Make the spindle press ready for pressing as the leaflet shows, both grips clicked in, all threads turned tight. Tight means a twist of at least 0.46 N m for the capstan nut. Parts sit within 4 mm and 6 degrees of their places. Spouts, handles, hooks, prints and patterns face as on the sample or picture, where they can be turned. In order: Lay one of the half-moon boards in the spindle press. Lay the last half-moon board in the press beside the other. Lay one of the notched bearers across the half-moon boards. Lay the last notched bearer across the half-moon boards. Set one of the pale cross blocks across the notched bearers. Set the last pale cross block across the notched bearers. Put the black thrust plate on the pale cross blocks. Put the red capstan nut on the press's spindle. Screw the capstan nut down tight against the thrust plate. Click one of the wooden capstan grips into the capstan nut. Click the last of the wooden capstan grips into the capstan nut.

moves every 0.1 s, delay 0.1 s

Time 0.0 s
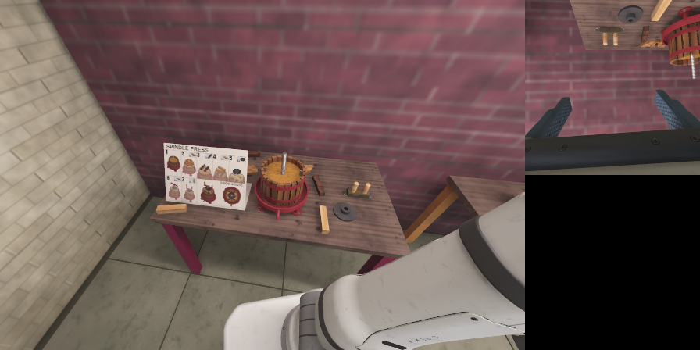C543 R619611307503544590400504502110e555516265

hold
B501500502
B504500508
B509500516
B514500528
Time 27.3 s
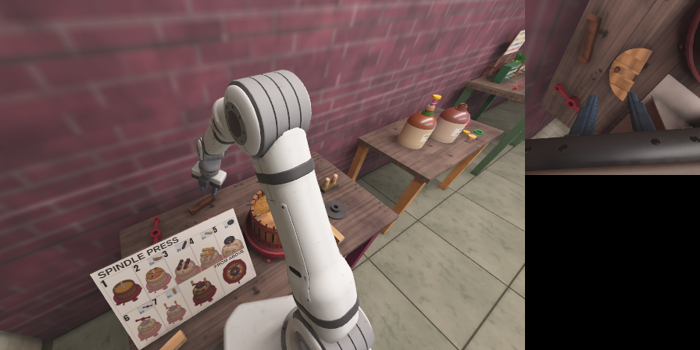C543 R440646380477597510595525480038e497531315

R471513502506482498500
R476517502506483497500
R483522503506483497500
R489526502506483496500
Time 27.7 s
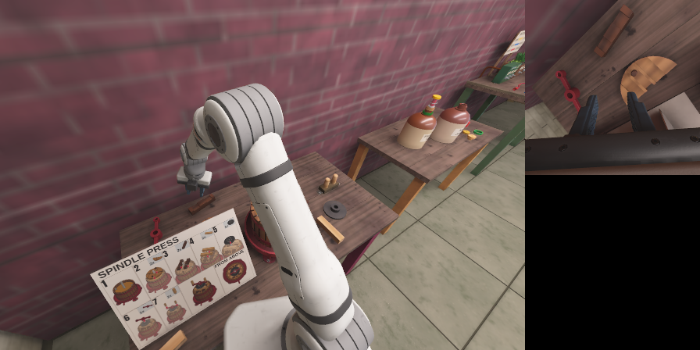C543 R429653381478597513597521508038e489537318

R497531502506482496500
R502534502506482496500
R507537501506483495500
R509538500506483495500
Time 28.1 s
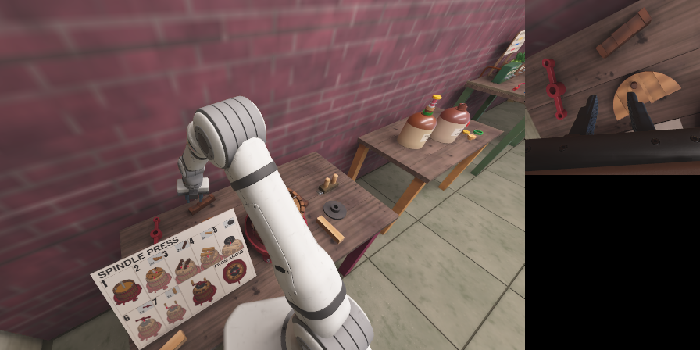C543 R429666382480597515594515532038e483544323

R509537499505483495500
R510536498505483495500
R509533497505483495500
R508529496504485496500
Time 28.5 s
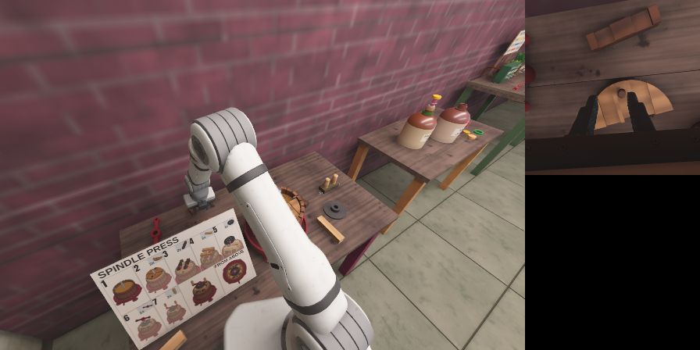C543 R433682381483597518583505556038e479551328

R506521497503489497500
R505513498502493498500
R502506499
hold
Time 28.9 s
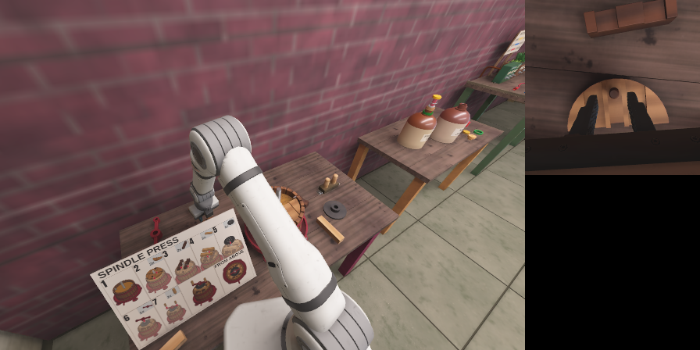C543 R436690380484597519574499567038e478555330

hold
hold
R500504501
R500510502
R499517502
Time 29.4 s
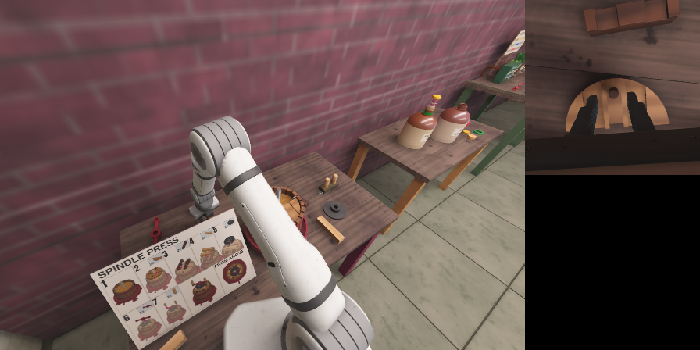C543 R435692381484597519574499567038e477556331

R498520502500499501500
R498518502
R499513502500500500500
R500506501
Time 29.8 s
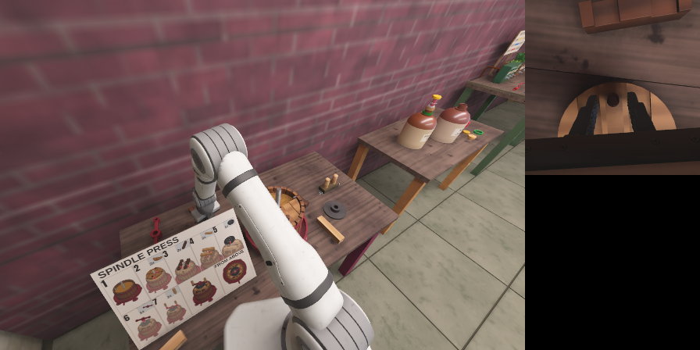C543 R435699382483597518574500568038e475562334

R500502500
hold
R500500500500500500462
hold
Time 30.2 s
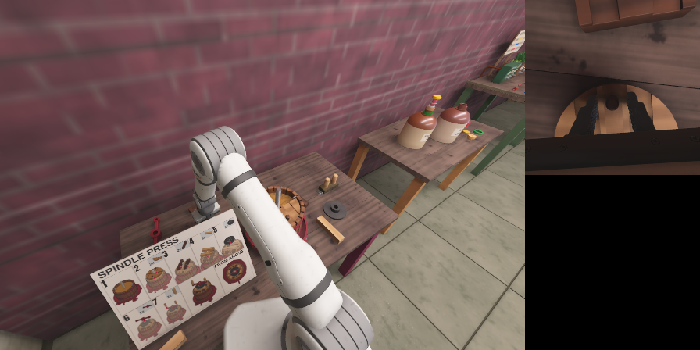C543 R435700382483597518574500568035e475562334

hold
hold
hold
hold
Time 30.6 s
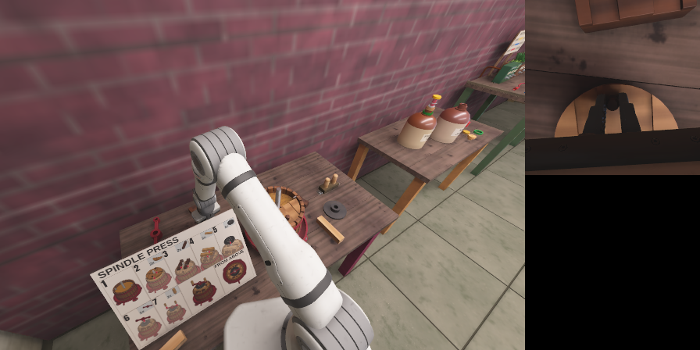C543 R435700382483597518574500568015e475562334

hold
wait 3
R500493500
R500486500
R501474501
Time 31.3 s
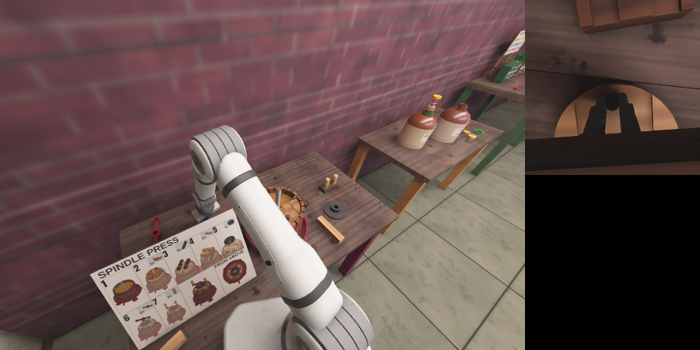C543 R435696382483597518574500568015e476560333

R503465503500501500500
R505456508
R508452512500502500500
R509450514500503500500
